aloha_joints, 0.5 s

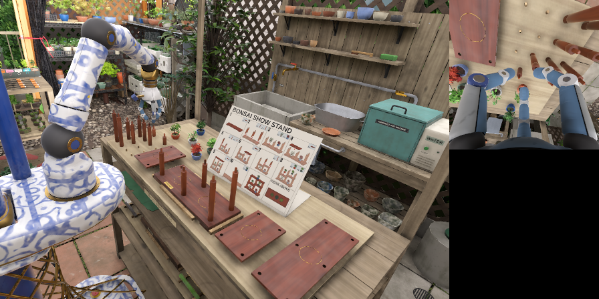R joints -23 26 12 93 -7 62 -38, 468 252 172, 0 -1 -100, 25 97 -1, 37, tips 0 -26 146, 23 13 146, -23 13 146. Torso joints 580. Base. Camera -54 -847 640, 60 66 -46, 77 -64 8
[-0.402, 0.455, 0.207, 1.625, -0.114, 1.074, -0.671, 0.26, 0.000, -0.026, 0.146, 0.023, 0.013, 0.146, -0.023, 0.013, 0.146, 0.580, 0.000, 0.000, 0.000]

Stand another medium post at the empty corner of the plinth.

[-0.450, 0.499, 0.215, 1.599, -0.125, 1.053, -0.614, 0.26, 0.000, -0.026, 0.146, 0.023, 0.013, 0.146, -0.023, 0.013, 0.146, 0.580, 0.000, 0.000, 0.000]
